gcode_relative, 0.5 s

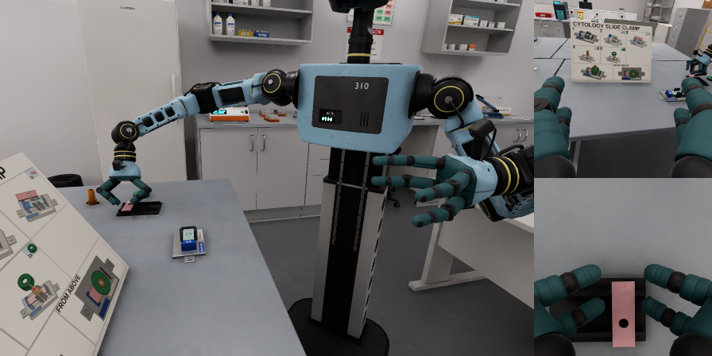R 461 -524 880, 32 27 -91, 66 -75 1, 35, tips 19 -26 110, 19 25 110, -19 26 110, -19 -26 110. L 483 195 1104, 57 -81 -12, -81 -58 7, 112, tips 19 66 131, 19 -66 131, -19 -66 131, -19 66 131. Base. Camera 949 235 1256, -82 -47 -32, -51 86 3

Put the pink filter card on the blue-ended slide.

T1 G91 G1 X0.1 Y0.3 Z-7.4 A0.0 B0.0 C0.0 S20.5
T1 M100 (thumb) 0.0 9.0 -1.7
T1 M100 (index) 0.0 -8.7 -1.4
T1 M100 (middle) 0.0 -8.7 -0.8
T1 M100 (ring) 0.0 7.6 -0.8
